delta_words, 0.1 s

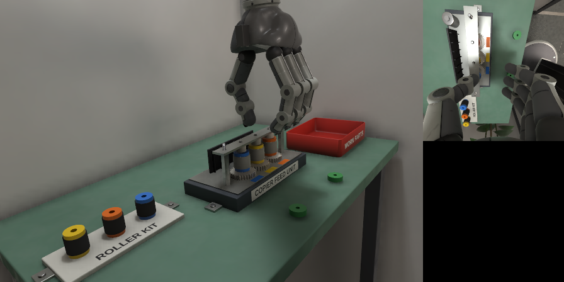R 89 130 542, 3 100 -3, 74 -4 -67, 52, tips 0 -44 176, 30 32 178, 0 32 178, -30 32 178. Camera 276, -3 30 96, 100 9 0

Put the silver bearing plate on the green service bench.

R left 7 away 19 close 9t500509500i500498500m500498500r500498500
